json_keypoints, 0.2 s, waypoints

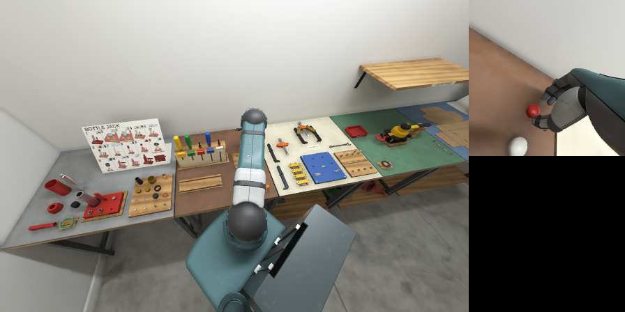R 507 -558 42, 0 0 -100, 61 -79 0, 34, tips 15 23 125, 21 71 125, 4 72 125. Base. Head -46 52. Camera -8 119 866, 43 -44 -79, -72 -70 0
{"arm": {"points": [507.2, -557.7, 161.9, 490.9, -536.6, 41.9, 523.7, -579.1, 42.0], "thumb": [15.2, 22.8, 124.7], "index": [21.4, 71.3, 125.4], "middle": [4.0, 71.6, 125.2]}, "base": [0.0, 0.0, 0.000], "head": [-0.799, 0.907]}

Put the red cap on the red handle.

{"arm": {"points": [511.3, -555.2, 135.4, 495.3, -534.1, 15.3, 527.8, -576.7, 15.4], "thumb": [15.3, 22.7, 124.7], "index": [21.4, 70.9, 125.6], "middle": [4.1, 71.2, 125.2]}, "base": [0.1, 0.0, 0.001], "head": [-0.798, 0.907]}
